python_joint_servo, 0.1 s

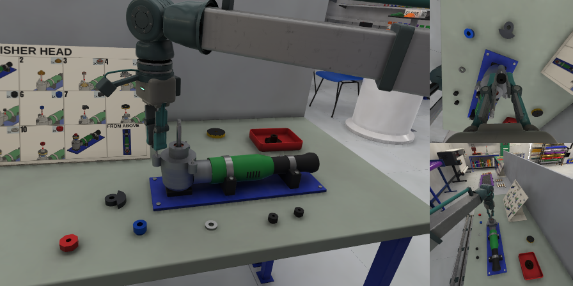R joints 37 92 242 242 0 -92 -60, 808 -562 135, 0 0 -100, 40 -92 0, 18. Torso joints 687. Base. Camera 846 -5 403, -25 -86 -44, -97 25 7
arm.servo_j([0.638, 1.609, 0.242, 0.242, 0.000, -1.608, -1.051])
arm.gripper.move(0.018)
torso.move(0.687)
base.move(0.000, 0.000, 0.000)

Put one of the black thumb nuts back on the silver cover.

arm.servo_j([0.639, 1.607, 0.242, 0.242, 0.002, -1.604, -1.052])
arm.gripper.move(0.014)
